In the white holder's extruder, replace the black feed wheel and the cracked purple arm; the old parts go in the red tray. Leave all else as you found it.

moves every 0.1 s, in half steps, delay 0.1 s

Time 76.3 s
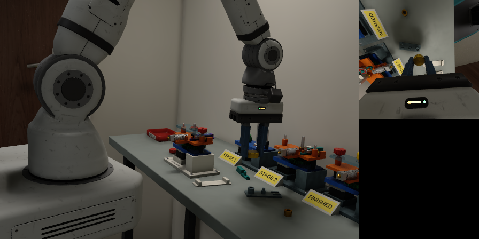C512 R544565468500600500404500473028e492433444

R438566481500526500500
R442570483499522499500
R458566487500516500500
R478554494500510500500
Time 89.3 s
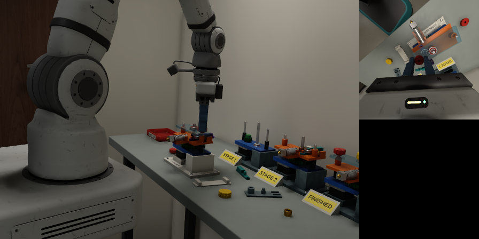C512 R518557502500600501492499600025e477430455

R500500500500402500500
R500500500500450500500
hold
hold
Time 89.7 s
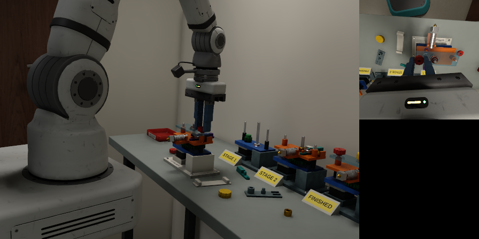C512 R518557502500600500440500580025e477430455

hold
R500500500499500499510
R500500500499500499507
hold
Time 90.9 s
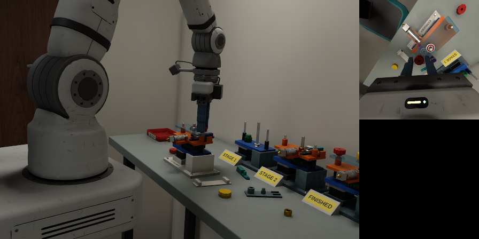C512 R518557502500600500537500593032e477430456

R500500500500622500500
R500500500499622499500
R500500500499624499500
R500500500499624499500
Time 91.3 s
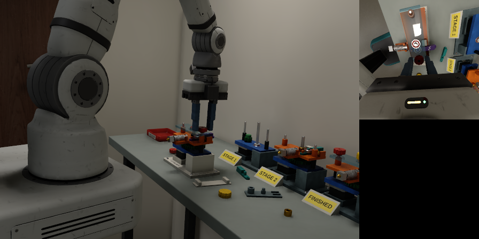C512 R518557503500600500595500530032e477430456

R499500499500624500500
R500500500500624500500
R500500500499624499500
R500500500499622499500
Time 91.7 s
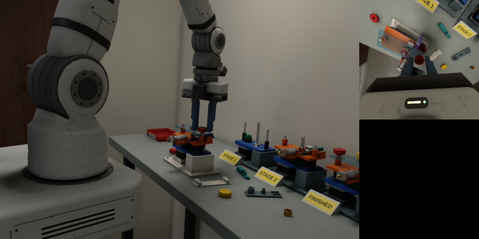C512 R518557502500600500583500444032e477430455

R500500500500622500500
R500498500500624500500
R500498500500624500500
R500500500499622499500
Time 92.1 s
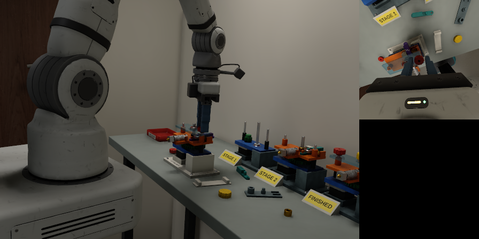C512 R518557502500600500508500400032e477430456

R500500500499622499500
R500500500500624500500
R500500500500624500500
R499500499500596500468
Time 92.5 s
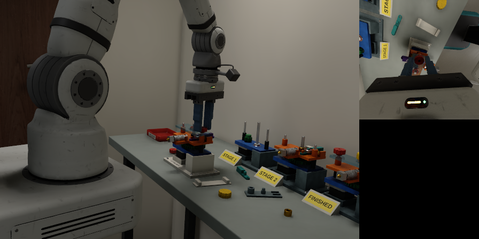C512 R518557502500600500427500431032e477430456

R500500500500548500500
R500500500500514500500
hold
hold
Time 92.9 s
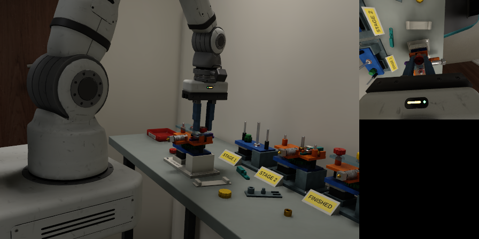C512 R518557502500600500409500459025e477430456

hold
R500500500500472500500
R500500500500426500500
R500500500500392500500
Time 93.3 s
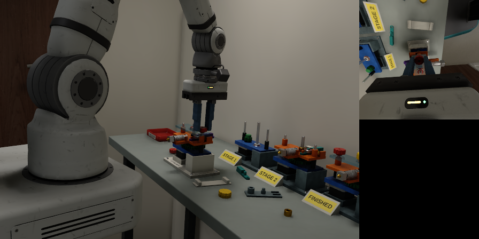C512 R518557502500600500416500446024e477430456

R500498500500378500500
R500498500501376501500
R500498500501376501500
R500498500501378501500
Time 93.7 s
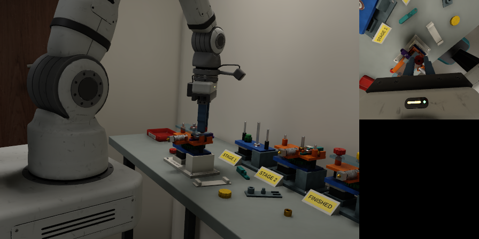C512 R518557502500600500487500401024e477430456

R500498500501378501500
R500498500501376501500
R500498500501376501500
R499498501501376501500
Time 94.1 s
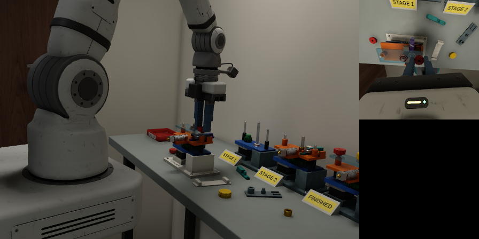C512 R518557502500600500570500428024e477430456

R499498501501376501500
R499500501501376501500
R500500500503378503500
R499500499503378503500
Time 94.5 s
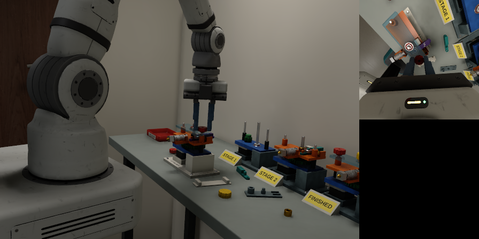C512 R518557502501600499600499509024e477430456

R499500499501376501500
R497500500500376503500
R499498501500376503500
R500500500500376503500
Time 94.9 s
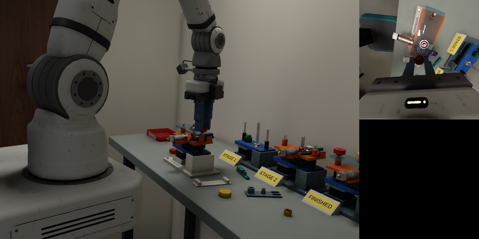C512 R518557502500600500555500583024e477430455

R499500499500376500500
R499500499500378500500
R499500499500376500500
R500500500499402501500
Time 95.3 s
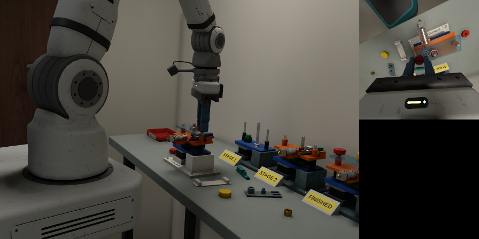C512 R518557502501600501470500595024e477430455

R500500500499450501500
hold
hold
hold
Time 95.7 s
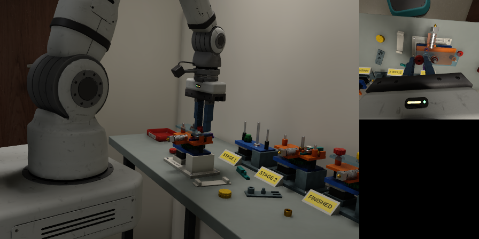C512 R518557502500600500440500580024e477430455

R500498500500500500510
R500498500500500500508
hold
hold
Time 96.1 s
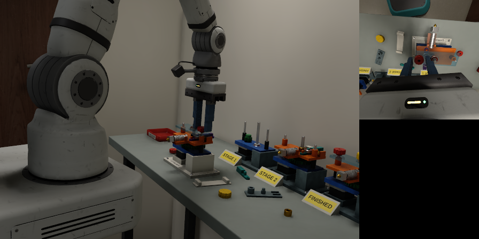C512 R518557502500600500440500580032e477430455

R500500500497528500500
R500500500497574500500
R500500500499610499500
R500500500499622499500
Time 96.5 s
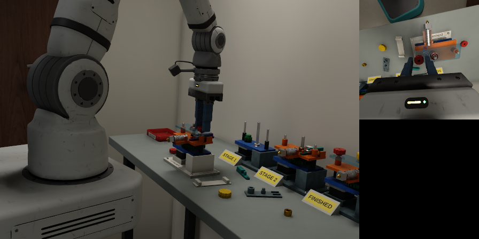C512 R518557503500600499471500596032e477430456

R499500499500624500500
R500500500500622500500
R500500500499622499500
R500500500499624499500
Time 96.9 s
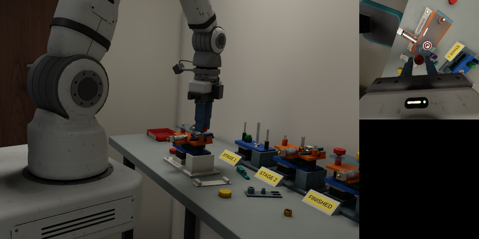C512 R518557502500600500556500583032e477430455

R500500500499624499500
R500498500499624499500
R500498500499624499500
R500500500500624500500
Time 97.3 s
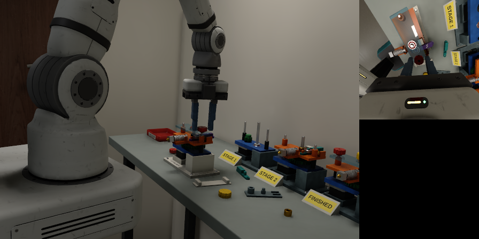C512 R518557503500600500600500508032e477430456

R500500500500622500500
R500500500499622499500
R500500500499624499500
R499500499500624500500
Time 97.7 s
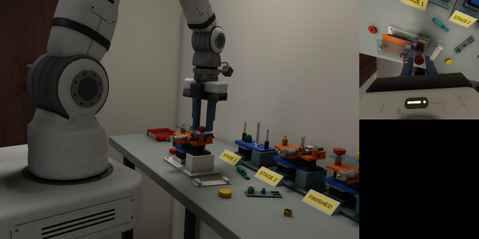C512 R518557503500600500569499427032e477430455

R499500499500624500500
R500500500499622499500
R500500500499622499500
R500500500500624500500
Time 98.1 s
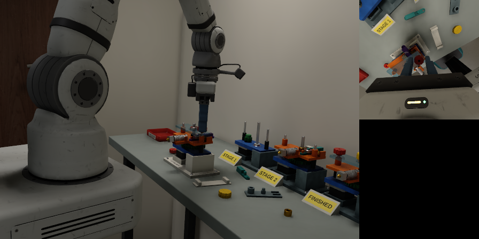C512 R518557502500600500486500401032e477430455

R500498500500624500500
R500498500499624499500
R500500500499596499468
R500500500500548500500
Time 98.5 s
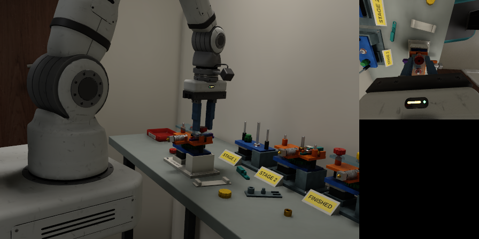C512 R518557502500600500415500448032e477430455

R500500500500514500500
hold
hold
hold
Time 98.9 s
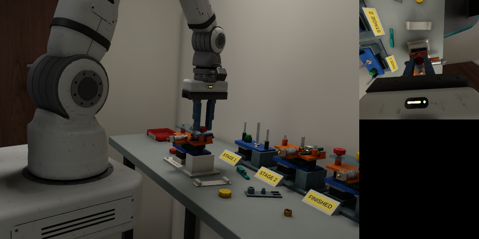C512 R518557502500600500409500459024e477430456

R500500500500472500500
R500500500501426501500
R500500500501390501500
R500500500501378501500
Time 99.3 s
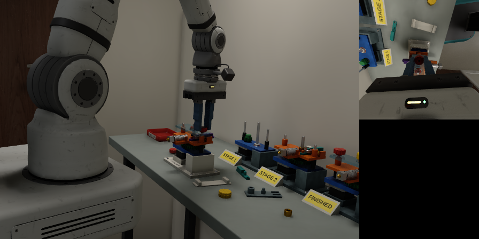C512 R518557502500600500428500430024e477430456

R500500500501376501500
R500500500501378501500
R500500500501378501500
R500500500501376501500
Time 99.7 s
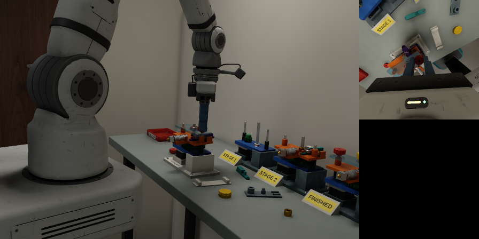C512 R518557502500600500509500400024e477430455

R500500500501376501500
R499498501501376501500
R499498501501376501500
R500498500501376501500
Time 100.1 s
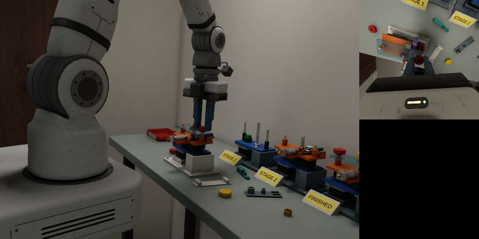C512 R518557502500600499584499445024e477430455

R499500499501378501500
R499500499501378501500
R499498499501376501500
R500498500500376503500
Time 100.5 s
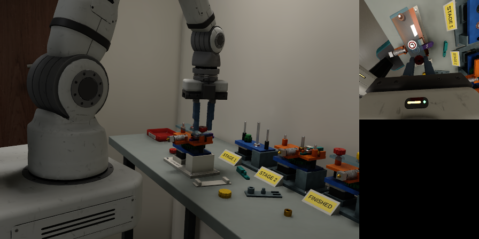C512 R518557502501600500595499531024e477430455

R500500500500376503500
R499500501500376503500
R499500501501376501500
R499500499501376501500
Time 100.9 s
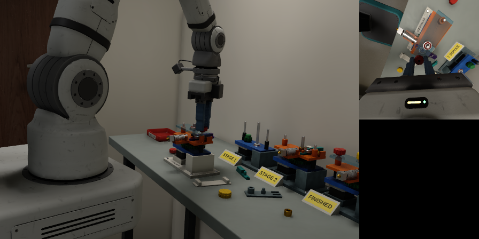C512 R518557503500600500535500594024e477430455

R499500499501378501500
R500500500499378501500
R500500500499404501500
R500500500499450501500
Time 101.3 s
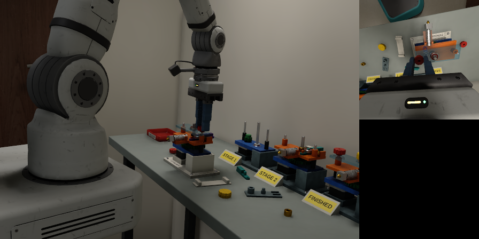C512 R518557503500600500451500587024e477430455

hold
hold
hold
R500500500500500500510
R500500500500500500508
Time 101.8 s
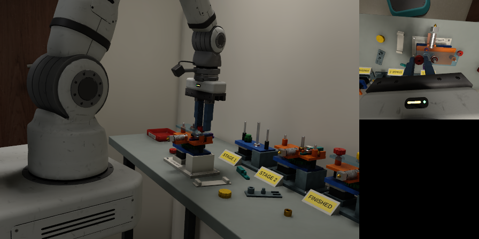C512 R518557502500600500440500580024e477430455

hold
hold
R499500499499524499500
R499500499499570499500
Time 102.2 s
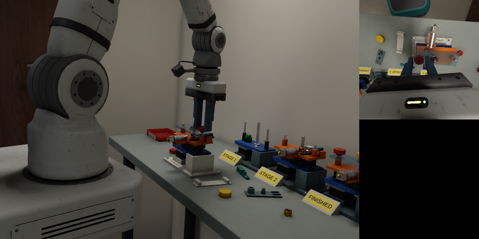C512 R518557503500600500442500581032e477430455

R500498500500602500500
R500498500500614500500
R500500500499616499500
R500500500499616499500
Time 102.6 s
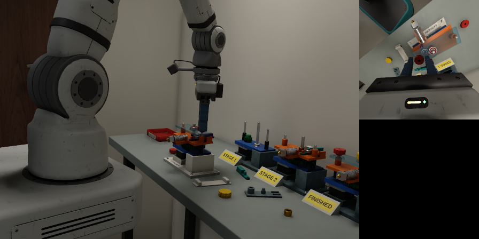C512 R518557502500600500510500600032e477430455

R500500500500614500500
R500500500500614500500
R500500500500616500500
R500500500497616500500
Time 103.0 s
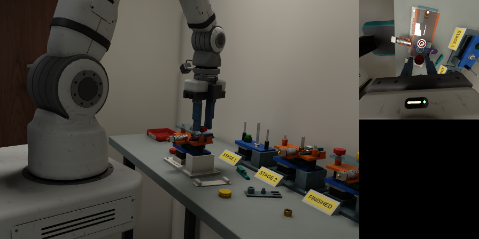C512 R518557502500600500580500560032e477430455

R500500500497616500500
R500500500499616499500
R500498500500616500500
R499498499500614500500
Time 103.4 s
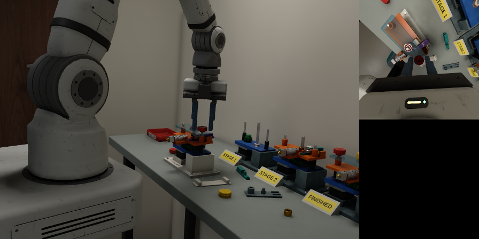C512 R518557502500600500598500480032e477430455

R500500500499614499500
R500500500499616499500
R500500500499616499500
R500500500500616500500
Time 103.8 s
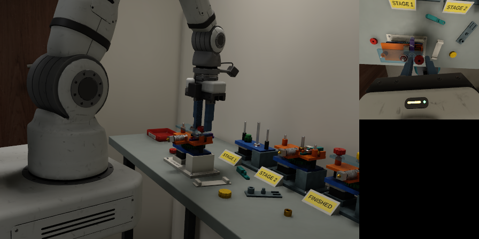C512 R518557502500600500550500414032e477430455

R500500500500614500500
R500500500499614499500
R500500500499616499500
R499500501499616499500
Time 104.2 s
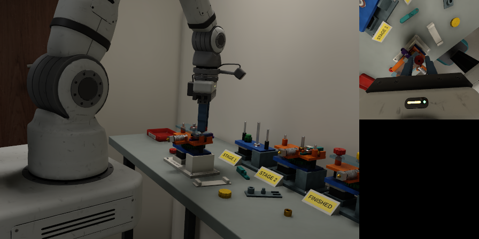C512 R518557502500600499470500405032e477430455

R500498500500616500500
R500498500500616500500
R500500500499616499500
R500500500499614499500
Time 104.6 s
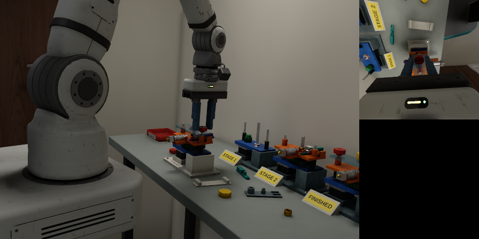C512 R518557503500600500409500459032e477430455

R500500500499614499500
R499498499499616499500
R500500500499590499500
R500500500500546500500
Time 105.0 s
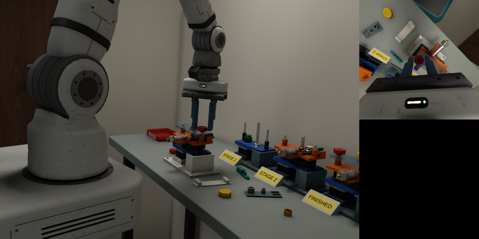C512 R518557502500600499408500539032e477430455

hold
hold
R500500500500498500468
hold
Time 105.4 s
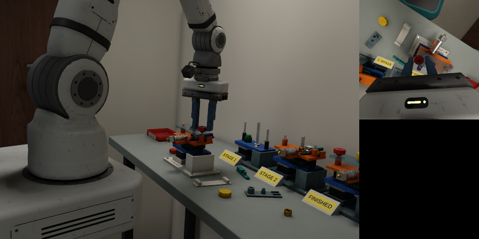C512 R518557502500600500413500549032e477430455

hold
hold
hold
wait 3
R499500499501454499500
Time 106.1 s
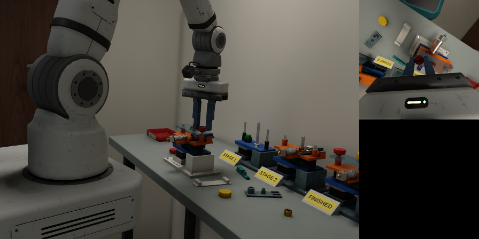C512 R518557503500600500413500549025e477430455

R499500499501408499500
R500500500501386501500
R500500500501386501500
R500500500501386501500
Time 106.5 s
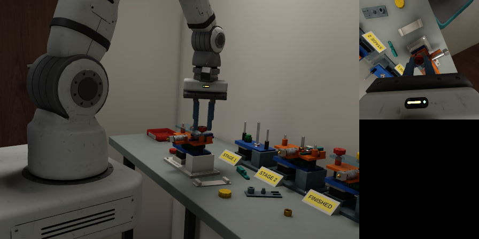C512 R518557502500600500401500487025e477430455

R499500501501384501500
R500500500501384501500
R500500500501384501500
R500500500501384501500
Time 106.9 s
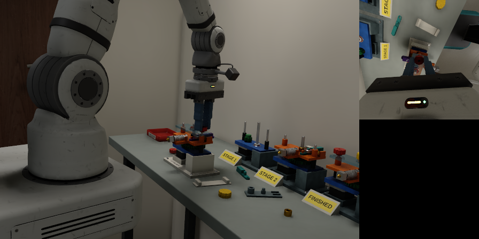C512 R518557502500600500443500418025e477430455

R500500500500384503500
R500500500500386503500
R500500500501386501500
R499500499501384501500
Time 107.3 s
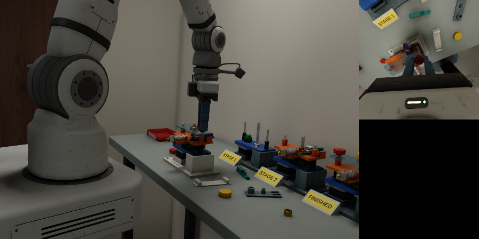C512 R518557502500600500522500403025e477430455

R499500501501384501500
R499498501501384501500
R499498501501384501500
R500500500501384501500
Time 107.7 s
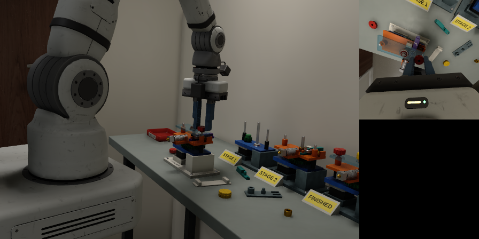C512 R518557502500600500588499452025e477430455

R500500500501384501500
R499498501501386501500
R499498501500386503500
R499500501500384503500
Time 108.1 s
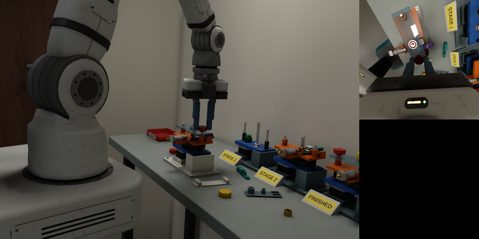C512 R518556502501600500595499532025e476430455

R499500499501384501500
R499500499501384501500
R497500500500384503500
R499498501500384503500
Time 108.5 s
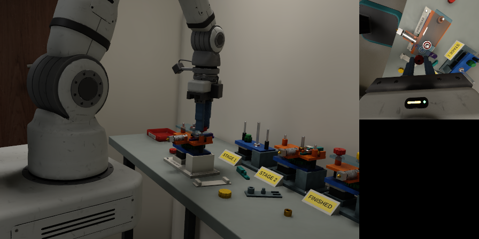C512 R518556502501600500539500592025e476430455

R500500500501386501500
R500498500501386501500
R500498500501392501500
R500498500500430500500
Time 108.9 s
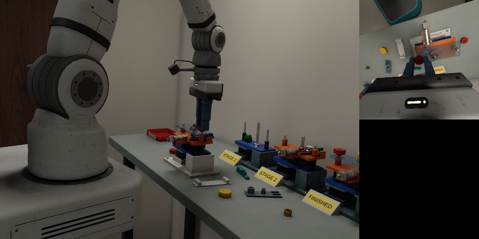C512 R518556502500600500458500591025e477430455

R500496500
R500496500500496500500
hold
hold
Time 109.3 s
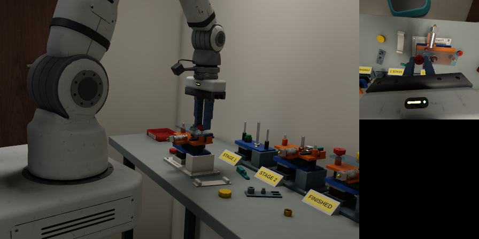C512 R518556502500600500440500580025e476430455

hold
R500494500
R496486504500502500500
R480474522500512500500
R459466547500524500500
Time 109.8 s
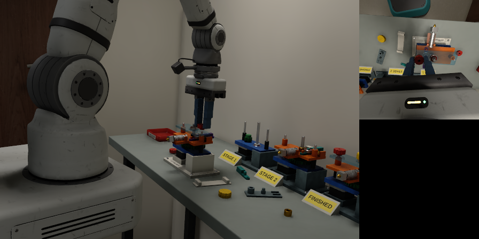C512 R518555503500600500441500581025e476429454

R441470569500536500500
R430482583500544500500
R425496590500548500500
R428510587500546500500
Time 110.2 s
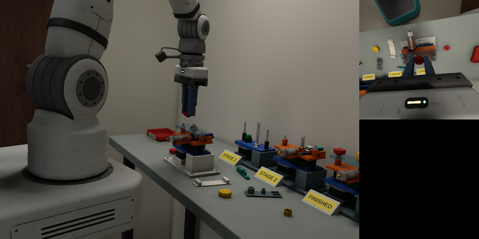C512 R504549518500600500466501594025e469429459

R439544572500540500500
R453580555501530501500
R465602544501524501500
R469606537501520499500
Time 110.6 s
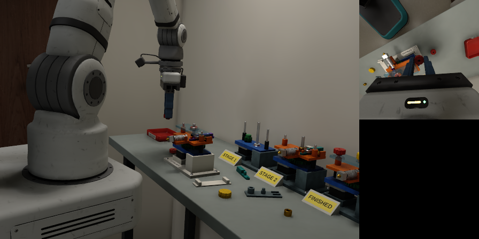C512 R493557531500600499489501599025e469434470

R472600532501518499500
R477590525500516500500
R487568515
R494548505
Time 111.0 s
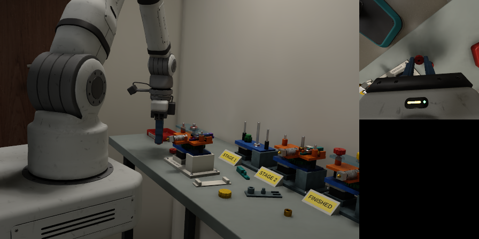C512 R487578538500600499503501600025e471445487

R499528501
R500516500
R500506500
hold
